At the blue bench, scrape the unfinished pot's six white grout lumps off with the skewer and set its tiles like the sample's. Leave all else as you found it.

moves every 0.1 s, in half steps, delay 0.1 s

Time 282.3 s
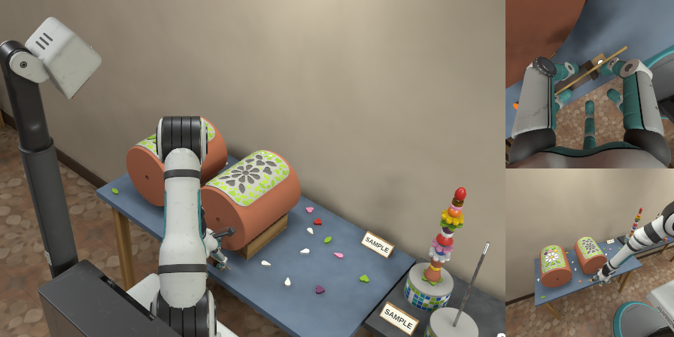C537 R481819553518596521437528428065t500459646i538488646m523533647r476533646l462487646e474667494

Rt500509500
Rt500511504
Rt500516500
Rt500525491
Rt500533480
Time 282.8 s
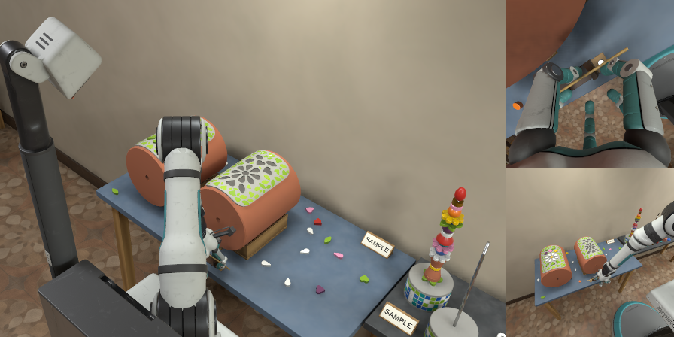C537 R481819553518596521437528427058t500469649i538488646m523533647r476533646l462487646e474667494

Rt500532478
Rt500531477
Rt500530476
Rt500529475l498490502
Rt500528475i503488502
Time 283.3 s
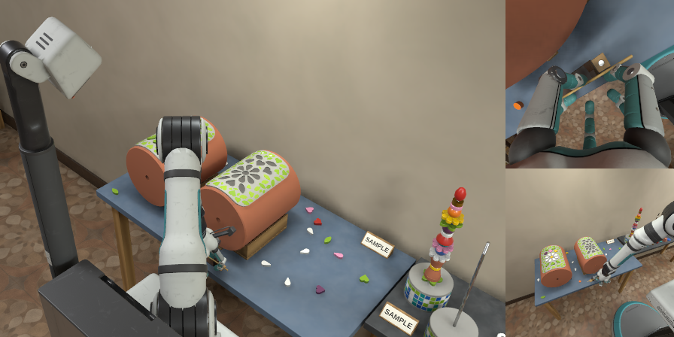C537 R481819553518596521437528428051t500481643i537499645m523533647r476533646l463498644e474667494

hold
hold
R499496498
R499490498
R496476495502502499500
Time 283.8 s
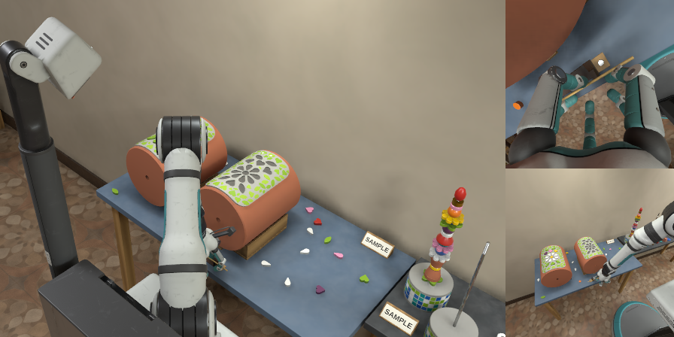C537 R481819553518596521437528427049t500482641i537501644m523533647r476533646l463501644e473667494

R492460496502504499500
R486436509505512496500
R480414522508522491500
R473398530512530490500
R473392533515532490500
